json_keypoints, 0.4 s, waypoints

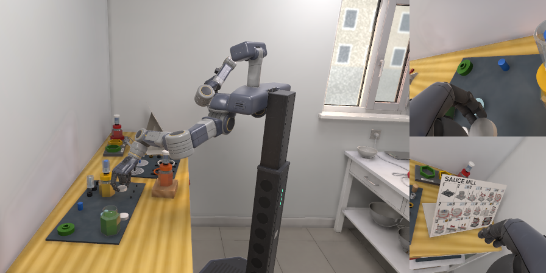R 416 -264 402, 0 0 -100, 100 0 0, 96, tips 15 -12 123, 21 106 124, 4 106 125, -13 107 122, -28 104 102. L 396 502 101, 0 0 -100, -19 -98 0, 33, tips 14 -21 125, 25 -69 126, 6 -70 125, -10 -41 58, -22 -40 53. Base. Camera -525 1395 739, 48 -83 -30, -86 -51 6
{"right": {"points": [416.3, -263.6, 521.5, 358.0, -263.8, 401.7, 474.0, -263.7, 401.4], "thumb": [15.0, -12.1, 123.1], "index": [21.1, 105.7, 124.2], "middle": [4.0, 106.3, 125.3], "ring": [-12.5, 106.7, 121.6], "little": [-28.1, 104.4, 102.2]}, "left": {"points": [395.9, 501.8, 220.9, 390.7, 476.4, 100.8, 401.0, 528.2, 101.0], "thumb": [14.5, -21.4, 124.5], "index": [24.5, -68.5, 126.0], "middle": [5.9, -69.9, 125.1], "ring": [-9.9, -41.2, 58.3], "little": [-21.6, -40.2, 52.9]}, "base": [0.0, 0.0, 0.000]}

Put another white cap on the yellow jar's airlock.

{"right": {"points": [416.1, -263.6, 522.1, 357.8, -263.7, 402.2, 473.8, -263.7, 401.9]}, "left": {"points": [450.0, 488.7, 295.0, 443.8, 470.9, 175.0, 455.4, 507.1, 175.1], "thumb": [16.8, -44.9, 118.1], "index": [22.1, -54.0, 122.1], "middle": [6.2, -59.3, 121.4], "ring": [-10.0, -42.0, 56.6], "little": [-21.6, -41.4, 50.7]}, "base": [0.0, -0.1, 0.000]}
